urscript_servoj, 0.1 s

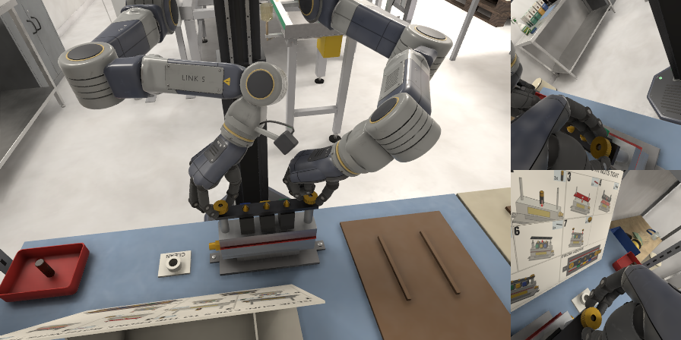R joints 9 88 -89 77 58 -115 127, 532 -87 1033, 0 0 -100, 41 -91 1, 21, tips 13 27 124, 24 63 126, 5 63 125, -11 43 56, -22 42 51. L joints 19 83 -78 48 114 -99 -95, 532 85 1032, 0 -1 -100, 62 79 -1, 21, tips 14 -28 124, 25 -64 126, 6 -64 125, -10 -43 56, -22 -42 51. Torso joints 631. Base. Camera 920 -44 1483, -72 5 -69, 11 99 -4
servoj([0.1532, 1.5284, -1.5565, 1.3461, 1.0183, -2.0058, 2.2215]) # right
rq_move(201) # right
set_thumb([0.013, 0.027, 0.124]) # right
set_index([0.024, 0.063, 0.126]) # right
set_middle([0.005, 0.063, 0.125]) # right
set_ring([-0.011, 0.043, 0.056]) # right
set_little([-0.022, 0.042, 0.051]) # right
servoj([0.3313, 1.4529, -1.3558, 0.8439, 1.9934, -1.7325, -1.6655]) # left
rq_move(200) # left
set_thumb([0.014, -0.028, 0.124]) # left
set_index([0.025, -0.064, 0.126]) # left
set_middle([0.006, -0.064, 0.125]) # left
set_ring([-0.010, -0.043, 0.056]) # left
set_little([-0.022, -0.042, 0.051]) # left
set_torso([0.631])
set_base([0.000, 0.000, 0.0000])

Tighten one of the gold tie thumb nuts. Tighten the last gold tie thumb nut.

servoj([0.2390, 1.7031, -1.7406, 1.5163, 1.1444, -1.7370, 2.0827]) # right
rq_move(189) # right
set_thumb([0.015, 0.025, 0.124]) # right
set_index([0.024, 0.067, 0.126]) # right
set_middle([0.005, 0.066, 0.125]) # right
set_ring([-0.011, 0.043, 0.055]) # right
servoj([0.4729, 1.4337, -1.3666, 1.0527, 1.9817, -1.5255, -1.3393]) # left
rq_move(189) # left
set_thumb([0.014, -0.026, 0.124]) # left
set_index([0.025, -0.068, 0.126]) # left
set_middle([0.006, -0.068, 0.125]) # left
set_ring([-0.010, -0.041, 0.056]) # left
set_little([-0.021, -0.041, 0.051]) # left
set_torso([0.629])
set_base([0.000, 0.000, 0.0001])
